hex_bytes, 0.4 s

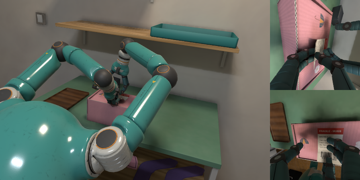R -68 427 1031, -23 97 11, 93 25 -28, 64, tips 0 -41 146, 12 40 147, -12 40 147. L -51 448 962, 20 67 72, 18 -75 64, 0, tips 0 6 145, 12 -5 146, -12 -6 146. Base. Camera 595, 4 38 92, 100 -9 0

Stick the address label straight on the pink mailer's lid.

7D282E8D58008008007DE8008008008008008008008008007FF7FB806800800800FFF800800800800800800800800800800800800
